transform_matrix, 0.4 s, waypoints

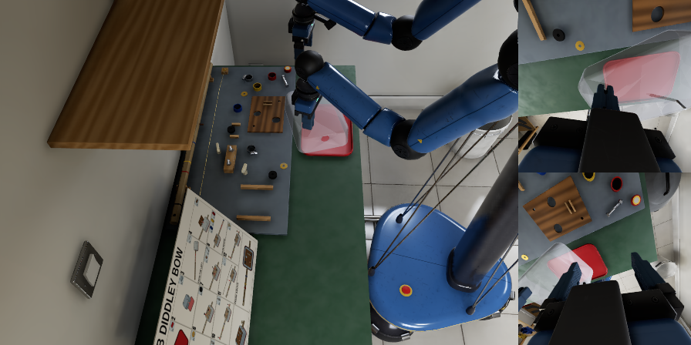R 594 -231 197, 0 0 -100, 0 -100 0, 94. L 513 25 147, 0 0 -100, -11 -99 0, 4. Base. Camera 299 914 1142, 24 -55 -80, -95 -31 -8
right matrix: 1.000 0.000 -0.001 0.594 0.000 -1.000 -0.001 -0.231 -0.001 0.001 -1.000 0.197; gripper: 0.094
left matrix: 0.994 -0.109 -0.001 0.513 -0.109 -0.994 0.000 0.025 -0.001 0.000 -1.000 0.147; gripper: 0.004
base: 0.000 0.000 0.000

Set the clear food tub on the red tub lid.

right matrix: 1.000 0.000 0.000 0.594 0.000 -1.000 0.000 -0.231 0.000 0.000 -1.000 0.197
left matrix: 0.933 -0.359 -0.005 0.504 -0.359 -0.933 -0.008 -0.029 -0.002 0.009 -1.000 0.109; gripper: 0.000
